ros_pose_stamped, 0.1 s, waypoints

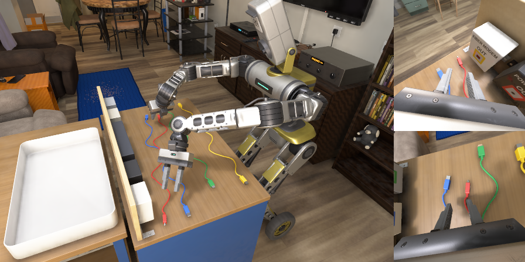R 535 -244 847, 9 -50 -86, -100 -5 -8, 35. L 656 240 882, 45 55 -71, 66 -74 -15, 35. Base. Camera 850 802 1543, -37 -72 -59, -89 45 1
right_pose: {position: {x: 0.5350, y: -0.2443, z: 0.8470}, orientation: {x: 0.693, y: -0.670, z: 0.216, w: 0.154}}
right_gripper: {position: 0.0350}
left_pose: {position: {x: 0.6565, y: 0.2401, z: 0.8820}, orientation: {x: -0.874, y: -0.302, z: -0.325, w: 0.200}}
left_gripper: {position: 0.0350}
base: {forward: 0.0000, left: 0.0000, turn_left: 0.000}

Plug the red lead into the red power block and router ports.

right_pose: {position: {x: 0.5230, y: -0.2447, z: 0.8517}, orientation: {x: 0.652, y: -0.671, z: 0.249, w: 0.250}}
left_pose: {position: {x: 0.6686, y: 0.2496, z: 0.8695}, orientation: {x: -0.841, y: -0.356, z: -0.359, w: 0.193}}
